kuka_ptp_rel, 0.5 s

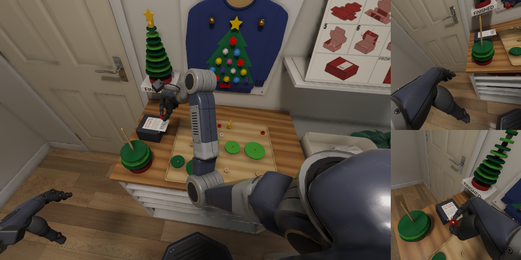R joints -25 43 27 99 3 -101 4, 548 -77 229, -3 39 -92, 100 7 0, 7, tips 15 32 124, 16 63 125, 7 45 64, -10 42 58, -22 41 52. L joints -63 -45 89 134 61 -81 14, 332 272 167, 0 -26 -97, -100 0 0, 96, tips 15 12 123, 21 -106 124, 4 -106 125, -13 -107 122, -28 -104 102. Torso joints 619. Base. Head -22 50. Camera 104 -27 656, 59 -24 -77, -37 -93 0

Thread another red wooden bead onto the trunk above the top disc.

R: PTP_REL {A1 -10.10, A2 4.96, A3 -6.90, A4 -0.67, A5 -7.34, A6 -1.29, A7 12.08}
R: GRIP(0.0)
L: PTP_REL {A1 -0.09, A2 -0.01, A3 0.08, A4 0.02, A5 0.01, A6 -0.05, A7 0.07}
